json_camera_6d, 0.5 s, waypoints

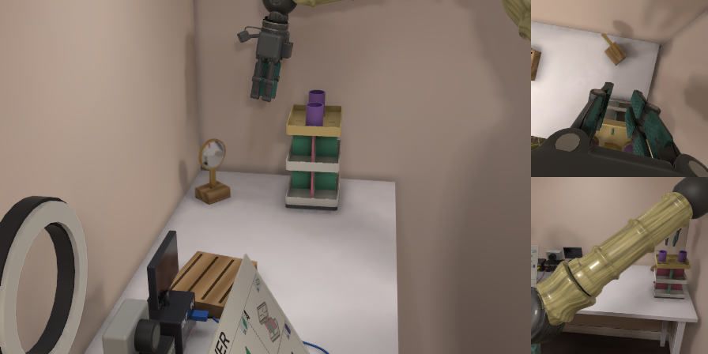R -4 -213 1722, -17 92 35, 27 -30 92, 32. Base. Camera 765, 0 -92 -40
{"arm": {"position": [-0.004, -0.213, 1.722], "rotation": [-0.949, -0.247, 0.195, 0.266, -0.298, 0.917], "gripper": 0.032}, "base": [0.000, 0.000, 0.000]}

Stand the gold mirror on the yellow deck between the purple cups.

{"arm": {"position": [-0.081, -0.181, 1.718], "rotation": [-0.897, -0.125, -0.424, -0.372, -0.304, 0.877], "gripper": 0.032}, "base": [0.000, 0.000, 0.000]}
